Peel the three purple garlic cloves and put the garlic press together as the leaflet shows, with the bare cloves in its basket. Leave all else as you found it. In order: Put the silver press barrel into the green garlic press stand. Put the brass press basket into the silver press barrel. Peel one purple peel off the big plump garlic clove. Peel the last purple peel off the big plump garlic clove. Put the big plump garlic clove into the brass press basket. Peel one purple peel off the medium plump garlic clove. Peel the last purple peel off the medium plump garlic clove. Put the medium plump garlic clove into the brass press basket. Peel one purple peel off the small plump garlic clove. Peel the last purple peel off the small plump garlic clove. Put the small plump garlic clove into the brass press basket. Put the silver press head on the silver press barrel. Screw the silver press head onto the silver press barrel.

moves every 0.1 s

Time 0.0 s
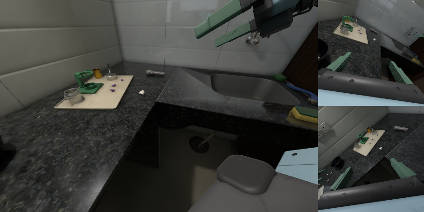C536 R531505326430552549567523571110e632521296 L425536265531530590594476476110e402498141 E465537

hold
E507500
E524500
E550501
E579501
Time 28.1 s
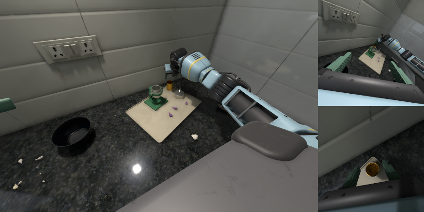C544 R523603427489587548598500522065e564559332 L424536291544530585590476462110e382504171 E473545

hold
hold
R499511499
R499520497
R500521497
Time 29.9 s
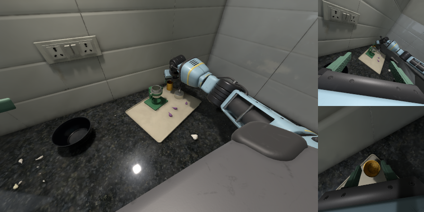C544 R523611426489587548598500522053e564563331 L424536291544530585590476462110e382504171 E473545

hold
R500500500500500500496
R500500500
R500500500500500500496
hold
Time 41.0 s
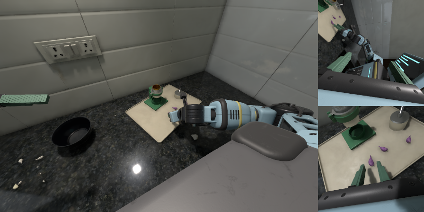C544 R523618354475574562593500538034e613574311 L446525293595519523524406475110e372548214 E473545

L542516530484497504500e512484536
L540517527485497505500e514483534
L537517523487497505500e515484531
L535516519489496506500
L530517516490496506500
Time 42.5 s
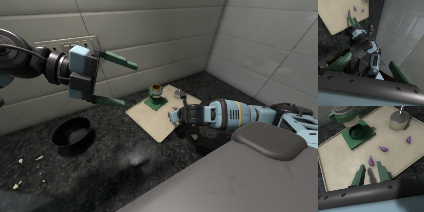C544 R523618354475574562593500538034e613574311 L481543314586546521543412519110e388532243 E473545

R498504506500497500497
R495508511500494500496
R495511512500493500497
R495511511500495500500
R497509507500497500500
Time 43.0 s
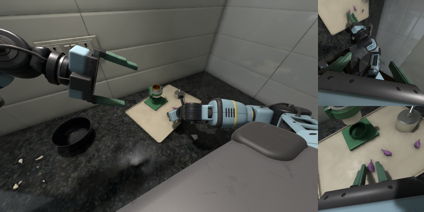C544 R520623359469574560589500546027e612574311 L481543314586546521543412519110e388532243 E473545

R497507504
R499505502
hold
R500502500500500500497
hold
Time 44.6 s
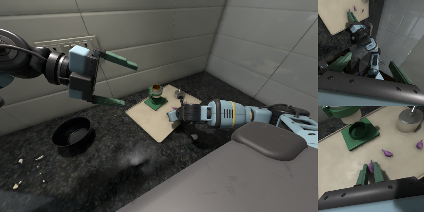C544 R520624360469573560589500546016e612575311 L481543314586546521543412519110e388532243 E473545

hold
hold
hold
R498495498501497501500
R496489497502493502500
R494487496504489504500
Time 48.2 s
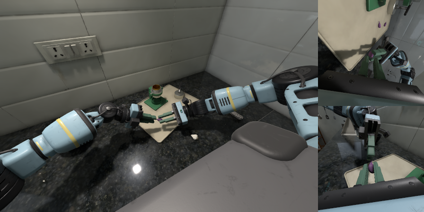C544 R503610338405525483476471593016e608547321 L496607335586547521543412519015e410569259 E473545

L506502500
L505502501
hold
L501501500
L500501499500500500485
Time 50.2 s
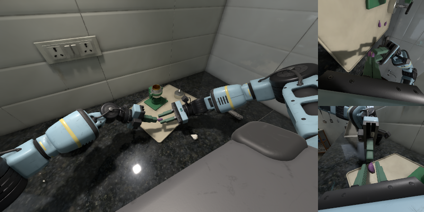C544 R503610339406524477471479594025e606546323 L498608335586547521543412519000e411569259 E473545

R503499501487493498500
R502497502487493498500
R502498501489493498500
R502498501492495499500
R501498501495497499500
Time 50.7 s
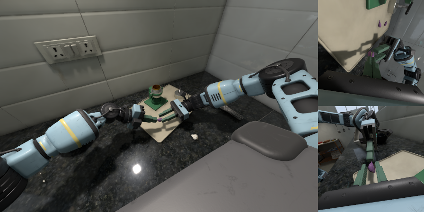C544 R504609339410521463461497592025e599544326 L498608335586547521543412519000e411569259 E473545

hold
R500500500
hold
hold
R498501499501497501500
R496501499502495501497
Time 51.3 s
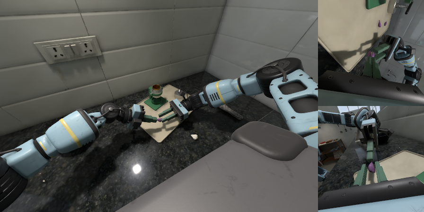C544 R504609339411521459457498590025e597544327 L498608335586547521543412519000e411569259 E473545

R497501499
R499500500500499500497
R501500499500500500497
R500500500500500500497
R500500500500500500497
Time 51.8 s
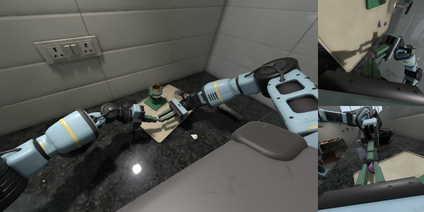C544 R503609339412521457456498590016e595544328 L498608335586547521543412519000e411569259 E473545

R500500500500500500497
R500500500500500500497 L500500500
hold
R500500500500500500497
R500500500500500500497
R500500500500500500497
R500500500500500500497
R500500500500500500497
R500500500500500500497
R500500500500500500497
R500500500500500500497
R500500500500500500497 L500500500500500500514
R500500500500500500497
R500500500500500500497
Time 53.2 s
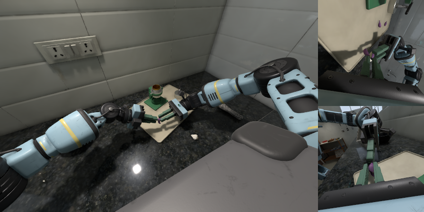C544 R503609339412521457456498590015e595544328 L498608335586547521543412519014e411569259 E473545

R500500500500500500497
R500500500500500500497
R500500500500500500497
R500500500500500500497
R500500500500500500497
R500500500500500500497
R500500500500500500497
R500500500500500500497
R500500500500500500497 L501501501500500500486
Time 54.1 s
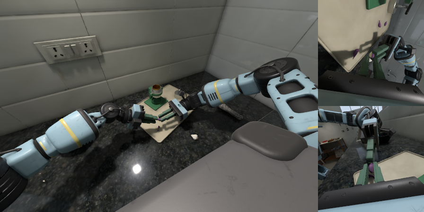C544 R503609339412521457456498590015e595544328 L498608335586547521543412519014e411569259 E473545

R500500500500500500497
R500500500500500500497
hold
hold
R500500500500500500497
R500500500500500500497
R500500500500500500497
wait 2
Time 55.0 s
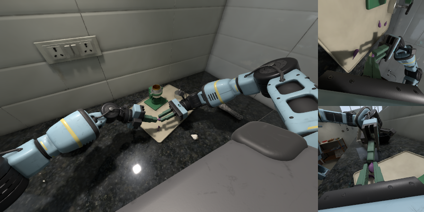C544 R503609339412521457456497590015e595544328 L498608336586546521543412519000e412570259 E473545

R500500500500500500510
hold
hold
hold
R503498502500501500500
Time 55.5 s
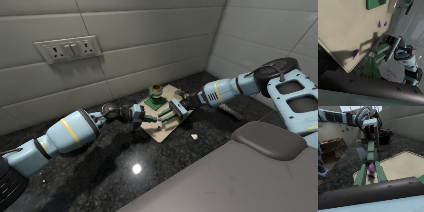C544 R504609339412521457456497590025e595544328 L498608336586547521543412519000e412570259 E473545

R509495505500503499500
R510494507500507497500
R505496507499512495500
R501498506499515495500
R499499506499517494500
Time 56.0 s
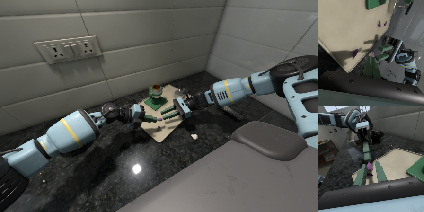C544 R506607342407527475474501597025e604541324 L498608336586547521543412519000e412570259 E473545

R499499506499518494500 L500500500506503502500
R499499505499518493500 L500500500517509504500
R500499505498517493500 L500500499528515506500
R500499506499517494500 L500500500538520509500
R500500507499518494500 L500500500543523510500
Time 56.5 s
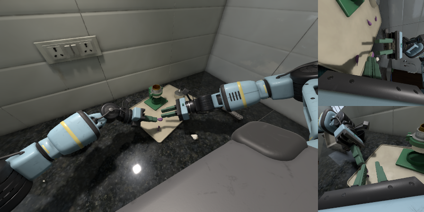C544 R506606345408538505508504600025e614540318 L498608336586547521551421466000e412573258 E473545

R500500506499518494500 L501500500544524510500
R500499505499517493500 L501500500544523510500
R501500504498515493500e512521489 L500499501542522510500
R502500504498515492500e507518493 L500500500542523510500e502506499
R502499504499516491500e502513497 L500500500543523510500
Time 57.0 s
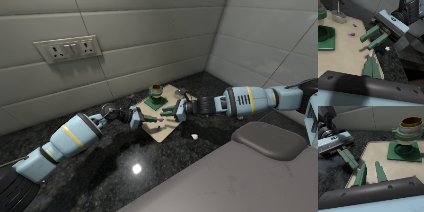C544 R507606347418549528535505594025e620549312 L498608335586547521535477409000e414578257 E473545

R501498503498514490500e497506502 L500499500544523510500
R500498501497510487500 L500500500544524510500
R500499497495503486500 L500500500544524510500
R500500494495495487500 L501501500544524510500
R499499492494488489500 L501499500545524511500
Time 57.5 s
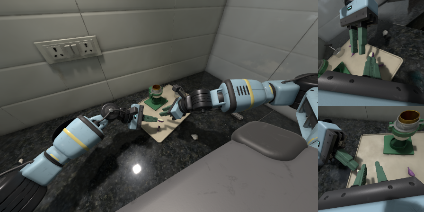C544 R507605347435568533546500589025e616548315 L498608336586547521489557419000e416582256 E473545

R499499491494485490500 L500500500545524511500
R498499491494485491500 L499500500542522509500
R499500491494485491500 L500500501532517507500
R499499491494484492500 L500500500521511505500
R499499491494484492500 L500500500511506503500
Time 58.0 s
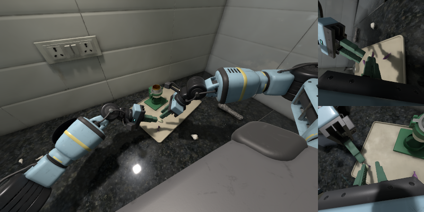C544 R507605341443582504516507598025e611542319 L498608336586547521457588480000e418585255 E473545

R499501492494485492500 L500500500
R498503492494485491500
R498505493495485492500
R498505495496488494500
R499505497497493496500e489497506
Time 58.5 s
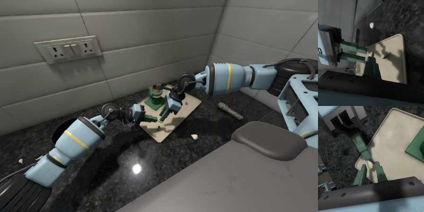C544 R506607337456588483492516598025e602542325 L498608336586547521456588482000e418585255 E473545

R500503499499497498500
hold
R500499500500500500500
hold
hold
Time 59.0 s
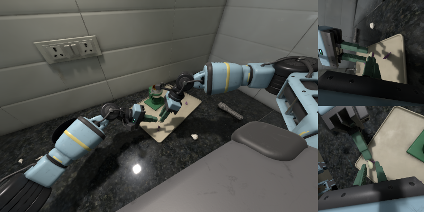C544 R506607337457588482491516598025e601541325 L498608336586547521456588482000e418585255 E473545

R499504504501499502500 L499503505
R498508509501498503497 L498506509
R498510511501497504500 L498507511
R497510511502497504500 L498508512
R497509510502498504500 L498507511
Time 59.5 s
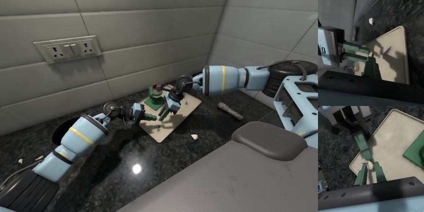C544 R504611342452586482486513598022e600544326 L497611340586547521457588482000e422585257 E473545

R498508509501498503500 L498506510
R499505506 L499504506
R499502502500499501500
hold
L500500500
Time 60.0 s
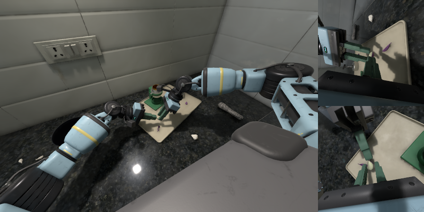C544 R504613344451585481484512598022e599546326 L497612343586547521457588482000e424584259 E473545

hold
R499502500
R498505499
R497506499500500501500
R498506499
hold
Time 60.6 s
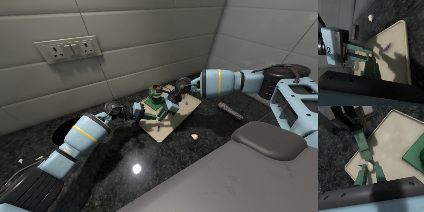C544 R503615344450584481483512598022e599547326 L497612343586547521457588482000e425584259 E473545

R499501500
hold
hold
R500500500500501500487
hold
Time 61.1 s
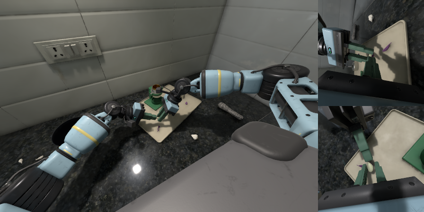C544 R503615344450584481484512598022e598547326 L497612343586547521457588482000e425584259 E473545

hold
hold
hold
R501500500500500500494
hold
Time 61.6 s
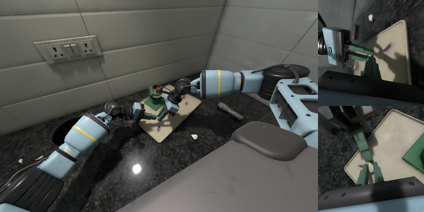C544 R503615343449584481484512598015e599547326 L497612343586546521457588482000e425584259 E473545

hold
hold
R500500500500499500510
R500500500500499500504
hold
hold
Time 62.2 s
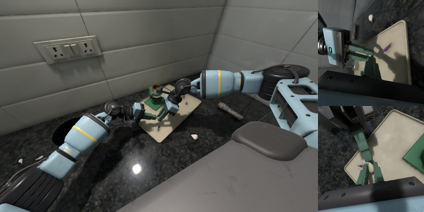C544 R503615343449584481484512598019e599547326 L497612343586546521457588482000e425584259 E473545

hold
hold
hold
R500499500
hold
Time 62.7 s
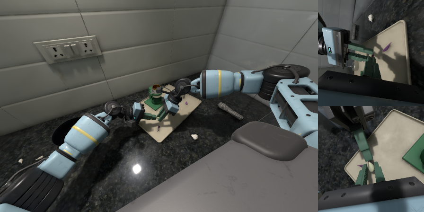C544 R503615343449584481484512598019e599547326 L496612343586547521457588482000e424584259 E473545

R500499501
hold
R500500500
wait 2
R501500500500501500490
hold
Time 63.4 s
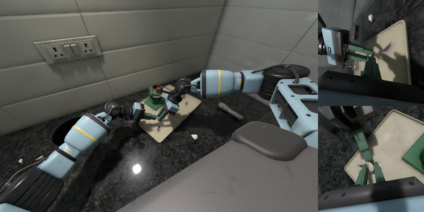C544 R503615344449584481484512598016e599547326 L497612343586547521457588482000e425584259 E473545

R500500500
hold
R500500500500499500493
hold
hold
hold
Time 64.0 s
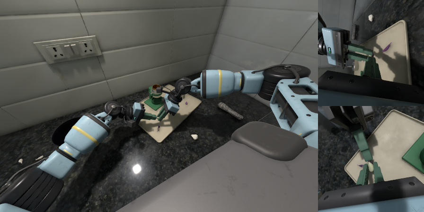C544 R503615344449584481484512598015e599547326 L497612343586547521457588482000e425584259 E473545

R500500500500500500510
R500500500500500500504
hold
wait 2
R499499500
hold
